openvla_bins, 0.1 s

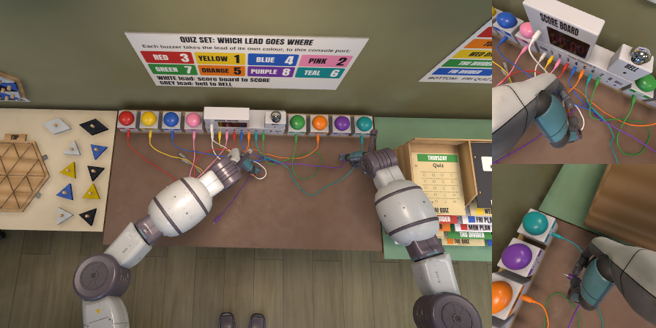R 390 -22 1191, -58 -8 81, 79 17 58, 0, tips 24 43 133, 27 68 136, 9 55 79. L 32 3 1166, 66 24 71, 52 54 -66, 10, tips 24 -36 133, 26 -80 135, 9 -55 93. Base. Camera 1236, 1 -22 -98

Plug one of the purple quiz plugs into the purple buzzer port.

128 126 131 136 119 125 0 129 129 127 129 127 128 128 128 128 128 128 128 128 128 128 23 128 128 128 128 128 128 128 128 128 128 128 128
